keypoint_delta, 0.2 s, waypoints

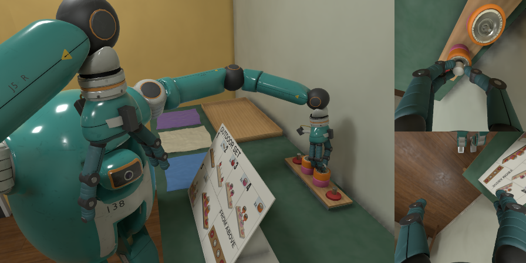R -132 254 362, 1 100 0, 58 -1 82, 126, tips 0 -75 146, 12 74 147, -12 74 147. L 393 564 832, 12 98 -15, 77 0 64, 15, tips 0 15 145, 12 -16 146, -12 -17 147. Base. Camera 667, -4 43 90, 100 9 0

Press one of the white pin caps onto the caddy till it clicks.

R500501500500500500500500500 L500498500489501491511501510t500497499i500501499m500505499
